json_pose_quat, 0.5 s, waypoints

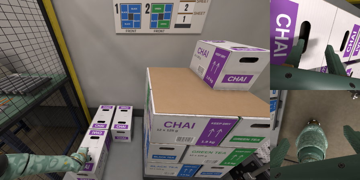R 272 -449 741, 0 1 -100, -65 -76 -1, 110. L 427 447 240, 45 32 -83, 82 20 53, 43. Base. Head 17 33. Camera 202 26 998, 80 25 -55, 29 -96 0
{"right": {"position": [0.272, -0.449, 0.741], "rotation": [0.005, -0.938, 0.346, 0.001], "gripper": 0.110}, "left": {"position": [0.427, 0.447, 0.240], "rotation": [0.091, 0.567, 0.770, 0.276], "gripper": 0.043}, "base": [0.000, 0.000, 0.000], "head": [0.298, 0.580]}

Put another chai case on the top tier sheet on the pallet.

{"left": {"position": [0.451, 0.461, 0.205], "rotation": [0.096, 0.566, 0.770, 0.278]}, "head": [0.297, 0.577]}
